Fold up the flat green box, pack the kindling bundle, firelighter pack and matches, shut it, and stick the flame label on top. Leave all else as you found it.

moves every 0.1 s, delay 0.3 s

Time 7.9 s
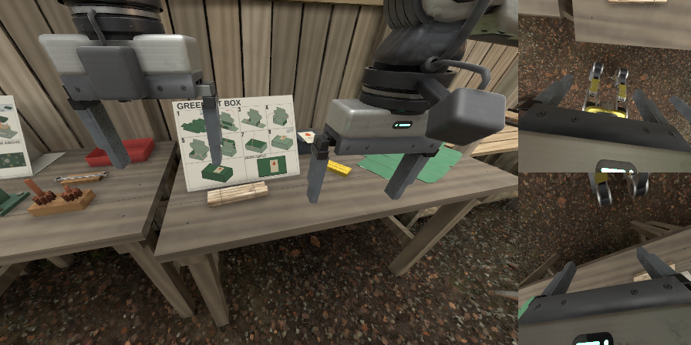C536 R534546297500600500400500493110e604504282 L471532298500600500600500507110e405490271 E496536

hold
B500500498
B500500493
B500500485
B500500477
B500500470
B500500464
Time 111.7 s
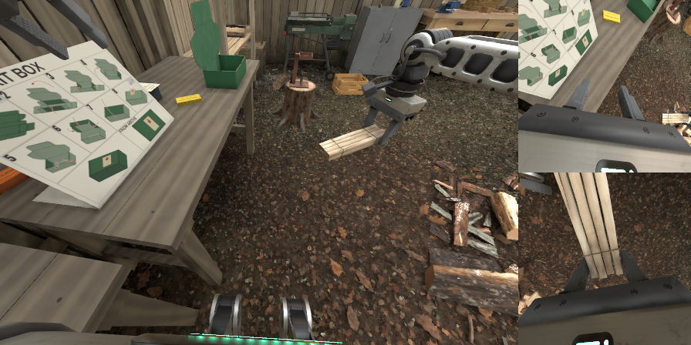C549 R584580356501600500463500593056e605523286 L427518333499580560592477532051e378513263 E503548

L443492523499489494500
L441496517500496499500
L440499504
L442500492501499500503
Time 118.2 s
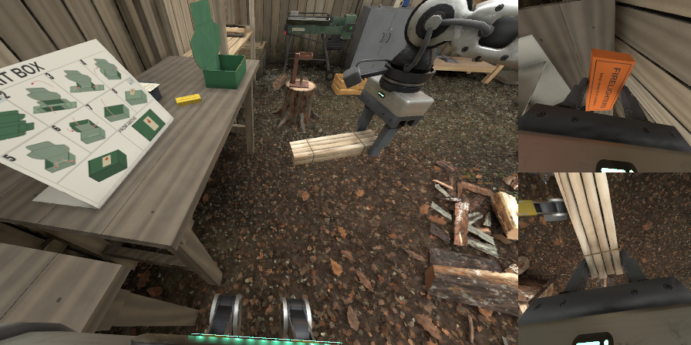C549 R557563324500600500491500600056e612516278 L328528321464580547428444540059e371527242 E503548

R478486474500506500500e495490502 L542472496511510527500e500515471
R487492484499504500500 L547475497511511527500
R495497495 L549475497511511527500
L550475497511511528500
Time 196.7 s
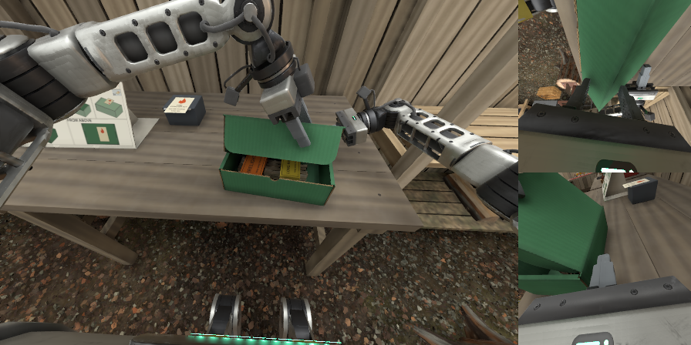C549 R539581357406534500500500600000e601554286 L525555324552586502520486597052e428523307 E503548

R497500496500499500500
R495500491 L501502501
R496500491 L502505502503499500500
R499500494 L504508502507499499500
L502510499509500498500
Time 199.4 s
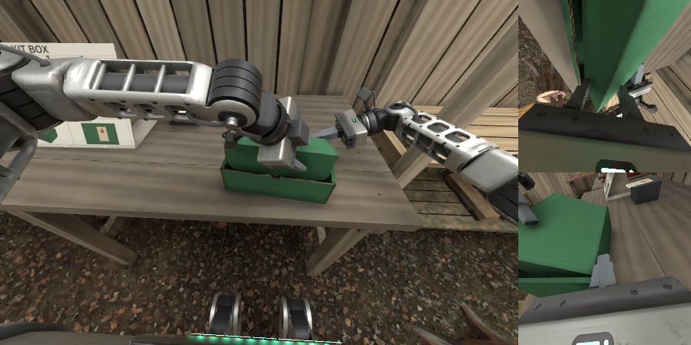C548 R538580353406534499499500600000e603554283 L525567320557575532517450585051e421526305 E503548

L499508500497498501513
L498508496494498501500
L498507492492499502521
L498507491493500502500
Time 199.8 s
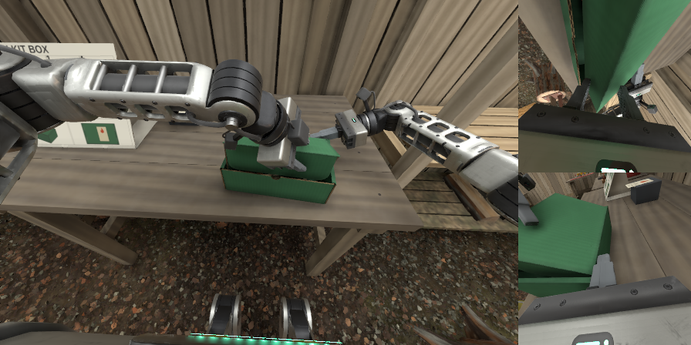C548 R538580353406534499499500600000e603554283 L525568320557576532517451586052e421527305 E503548

R500500500 L499510491495500501500
L499515492497500500500
L499516493
L499510496
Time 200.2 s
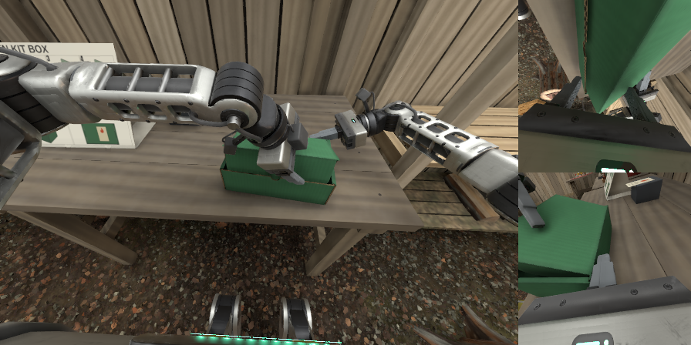C549 R538581353406534499499500600000e603554283 L524571317555580525516460590081e421528305 E503548

hold
R500500500
hold
L500502499
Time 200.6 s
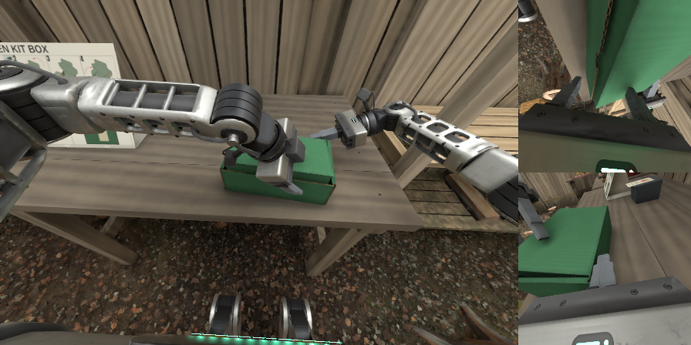C549 R538581353406534499499500600000e603554283 L523576315555580524516462591081e421531305 E503548

L500507499
L500512499
L500511499
L500508500
L500505500
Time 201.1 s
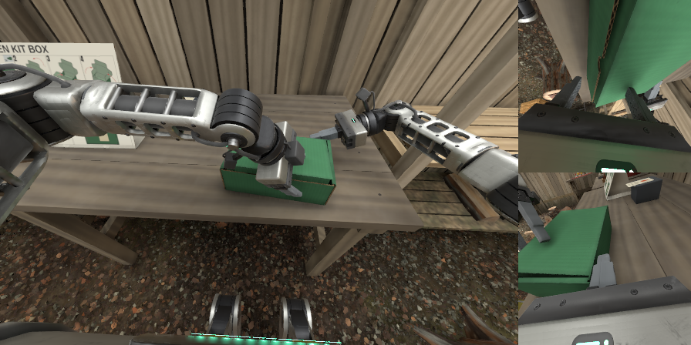C549 R538581353406534499499500600000e603554283 L523578315555580524516462591080e421532305 E503548

hold
hold
hold
hold
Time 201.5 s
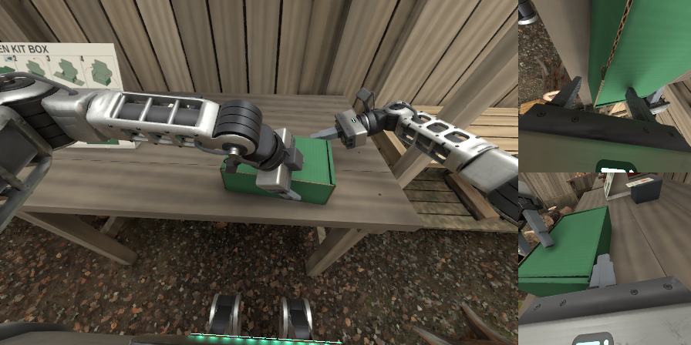C549 R538581353406534499499500600000e603554283 L523580315555580524516461591081e421534305 E503548

R516484501 L496477497
R531468501500500499514 L489456497500499501494e491469496
R528465492500502491500e521475489 L475461512505496503500
R516471481499504483525 L460478529509492504494
R507475473498505477500 L453487538511491504500
R502479467497506474519 L452492540511491505494
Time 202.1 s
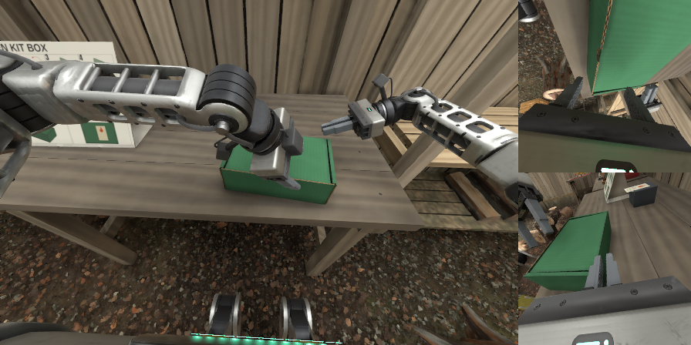C549 R547570352408539500500500600014e608547281 L517567316553580528515459590075e416523303 E503548

R501478465497506472500 L453492541510491505500
R500478464497506472519 L452493540510491505495
R500478464497506472500 L452493540511491505500
R502479466497506474500 L452492539511490505495
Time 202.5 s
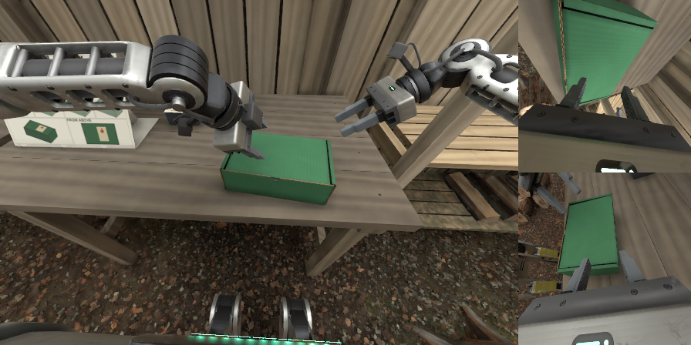C549 R549560338430571506509501600052e618534271 L497563333542577547506446584063e402522295 E503548

R501487479498504484500 L452492539510490505500
R500496493 L452492540510491505495
L452492540511491505500e488500487
L452491539511491505494
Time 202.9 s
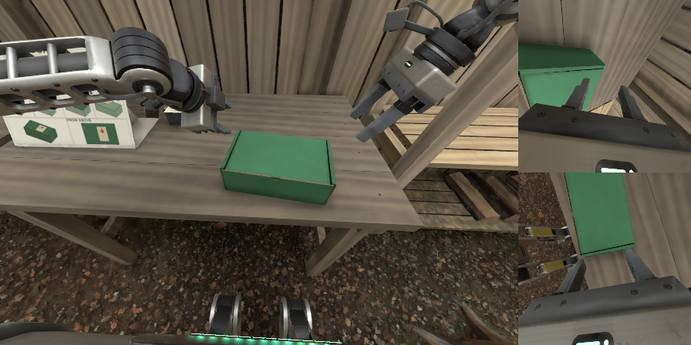C548 R550551325460591508518499598072e619524271 L475559351529571564499433574053e393523287 E503548

L452491538511491505500
L452492538510491504495
L452491538510491504500
L452491538511491505495
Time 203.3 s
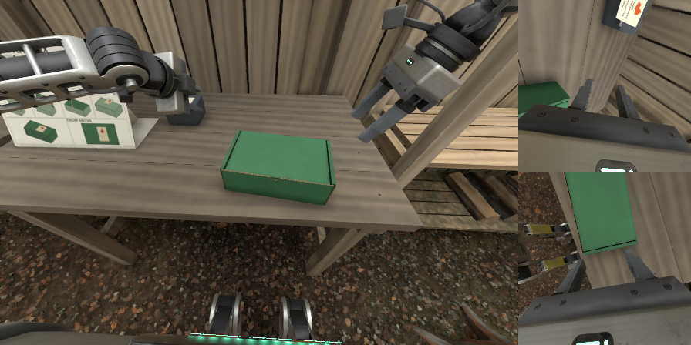C549 R550551325460591508518500598072e619524271 L453556368514561578495422562042e388524282 E503548

L452491538511491505500e500501500
L456491535510491504500
L474494521506495503500
L492498506502498501500
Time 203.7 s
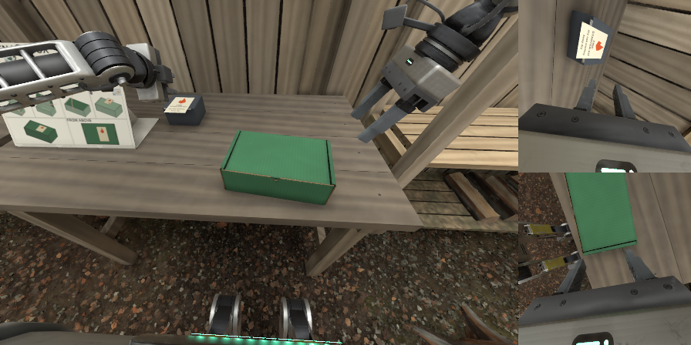C549 R550551325460591508518500598072e619524271 L431552385498548587494413548032e387526281 E503548

L500499500
hold
hold
hold
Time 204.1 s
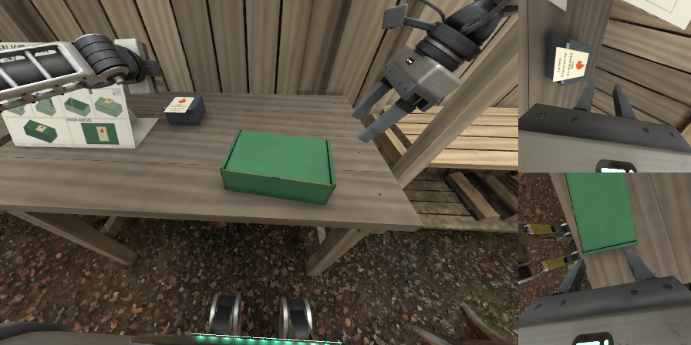C549 R550551325460591508518500598072e619524271 L424550390493543590493410543032e387526282 E503548

hold
L500516498500504500500
L500533495500507500500
L499539494500507500500
L501537494500507500500
L501537494500508500500
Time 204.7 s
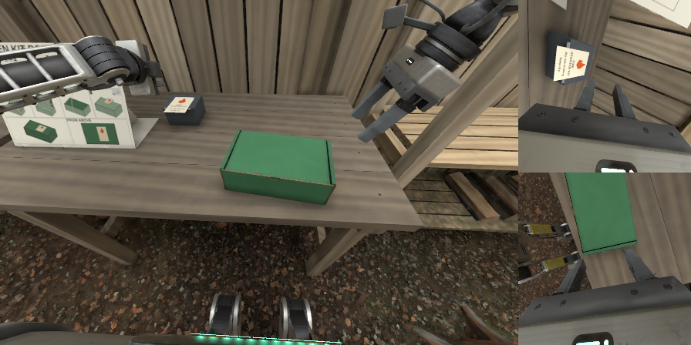C549 R550551325460591508518500598072e618524271 L424555390496544590495410543032e386529280 E503548

L500536496500508500500
L500528505500505500500
L501518513500503500500e508505510
L501508515e509499512
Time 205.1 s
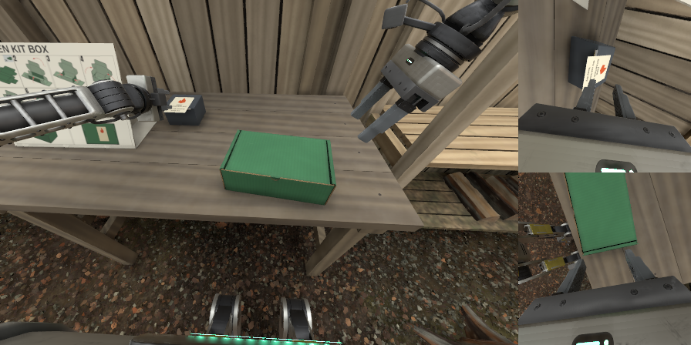C549 R550551325460591508518500598072e619524271 L425572387506543590500410544032e384536277 E503548

L501503513500500500468
R500500500 L501500508
hold
hold
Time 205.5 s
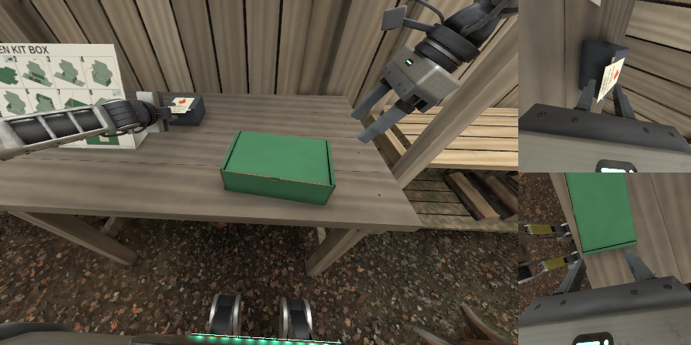C549 R550552325460591508518500598072e619524271 L425579392510543590502410543032e388537282 E503548

hold
hold
L499493500495500500500
L499480502491500500500
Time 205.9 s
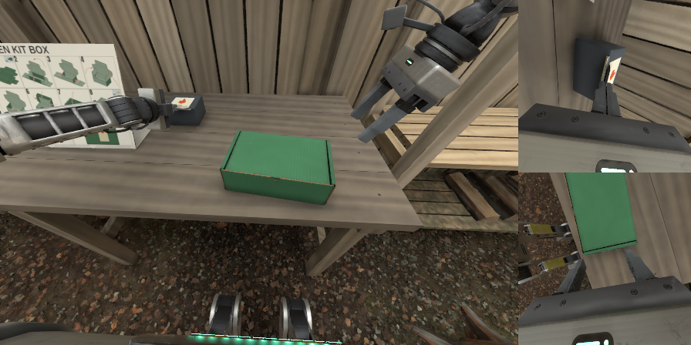C548 R550551325460591508518500598072e619524271 L425577394510542590502409542000e388537282 E503548

L500468505492500500500
L500468505493500500500
L500469504495500500500
L501468503
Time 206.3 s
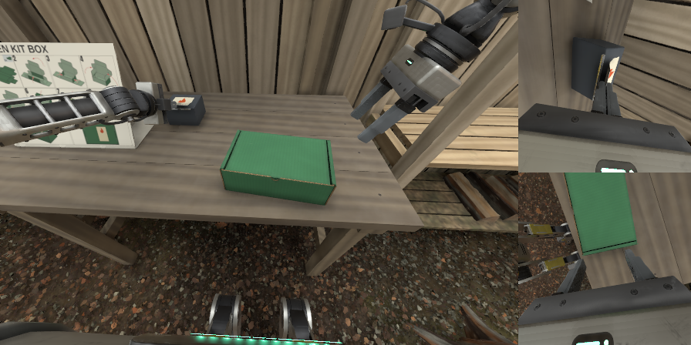C549 R550551325460591507518500598072e619524271 L425572395510549587502413549000e389528284 E503548

L500467502
L499469501e502484499
L500482501e502489500
L501494500e501498501
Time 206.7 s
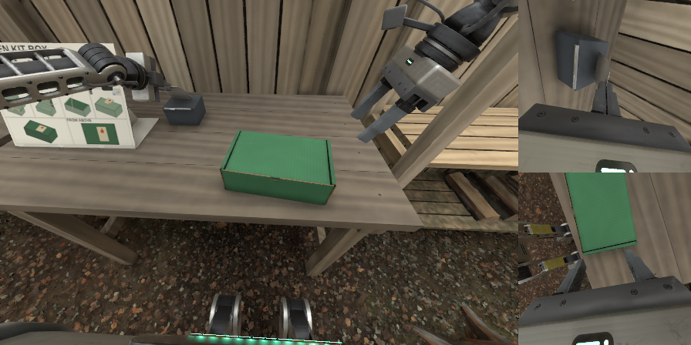C549 R550551325460591508518500598072e619524271 L425557396510554584502416554000e390521284 E503548

hold
hold
L500500500 B499500500
B490500500
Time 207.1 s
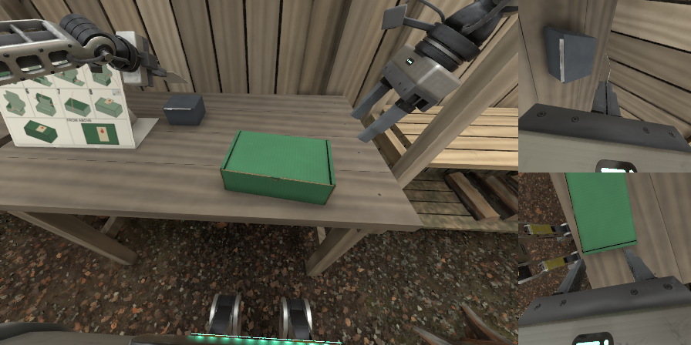C549 R550551325460591508518500598072e619524271 L425550396510554584502416554000e391518284 E503548

B476500500
B464500500
B461500500
B468500500
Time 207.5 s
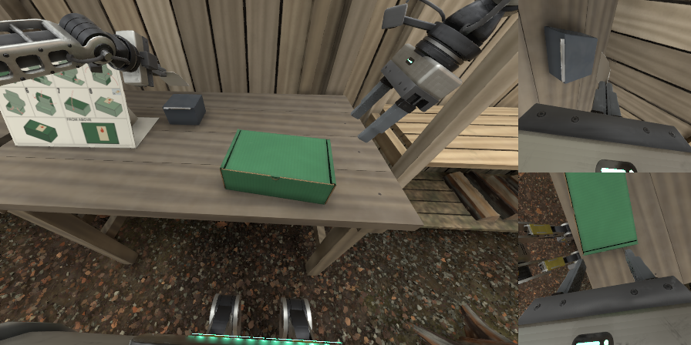C549 R550551325460591507518500598072e618524268 L425551396510554583502416554000e391518282 E503548

B484500500
hold
hold
hold
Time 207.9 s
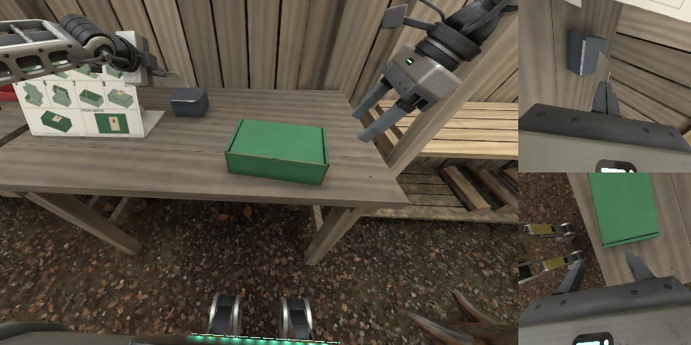C548 R550551325460591508518500598072e619524271 L425550397510553584502416554000e391519285 E503548

hold
hold
hold
R501500517 L521499488500501500500
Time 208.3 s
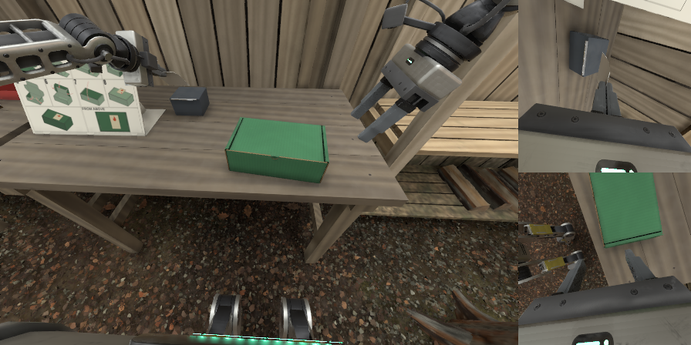C549 R550551325460591508518500598072e619524271 L425550397510554584502416554000e391519284 E503548

R501500534 L543499477500502500500
R501501539500499500500 L550499474500502500500
R501500536 L549500474500502500500
R501500522 L549499473499502500500e509495508
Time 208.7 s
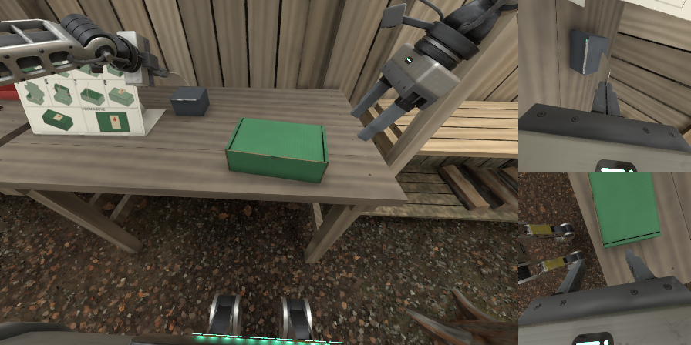C548 R550551330460591508518500598072e615524275 L432550393511554584503416554000e391518284 E503548

R500500507 L550499473499502500500e512492510
L550498473500502500500e515492512
L549499474500503500500e518494514
L549499474e521495516
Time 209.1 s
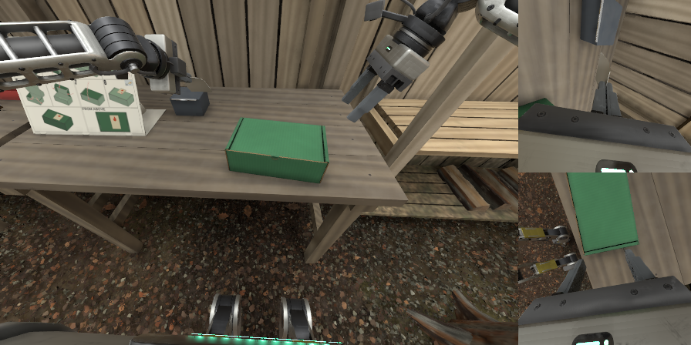C549 R550551342460591507517500599072e610523281 L454550381514554583504416554000e394516287 E503548

L550500473499502500500e525493517
L550499473500503500500e528493517
L549499474500503500500e530492516
L549499474499502500500
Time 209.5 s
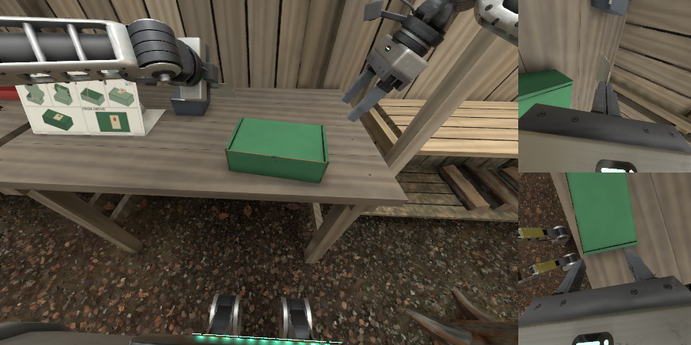C549 R550551342460591507517500598072e610523281 L476549369516554583506416554000e404513294 E503548

L549498474500502500500
L549499473500502500500
L545500475499502500500
L528500485
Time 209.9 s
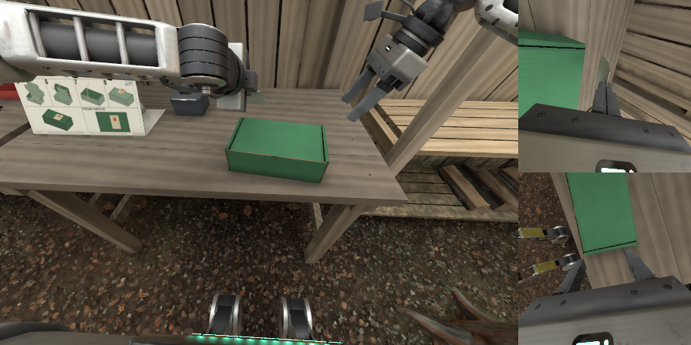C549 R550551342460591507517500598072e610523281 L498548358519554582508416554000e419510301 E503548

L509500495500501500500
hold
hold
hold
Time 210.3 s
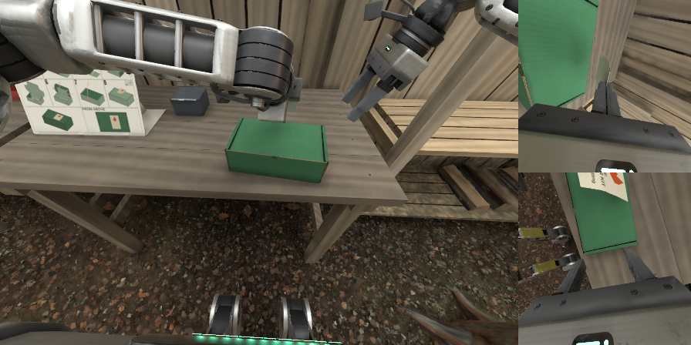C549 R550551342460591507517500598072e610523281 L513548349521555581509416554000e430509304 E503548

hold
hold
R500500501
hold
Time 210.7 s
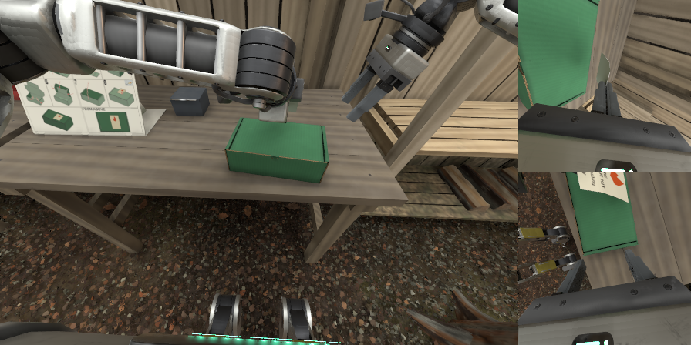C549 R550551342460591507517500598072e610523281 L513548349521555581509416554000e430509304 E503548

hold
hold
L500511501
L500522501e503508503
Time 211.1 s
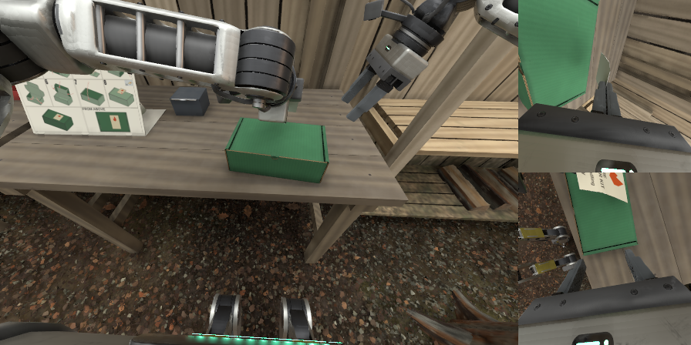C549 R550551343460591507517500598072e610523281 L513548349521555581509416554000e430509304 E503548

L501526500
L501524499
L499520495
L498517490501500500500
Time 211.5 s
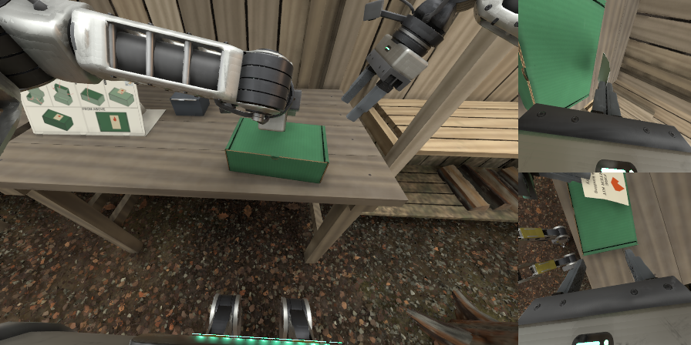C549 R550551343460591507517500598072e610523281 L513556350521555581509416554000e431512306 E503548

L498515489
L499515490501500500500
L499516492501500500500
L498517492501500500500
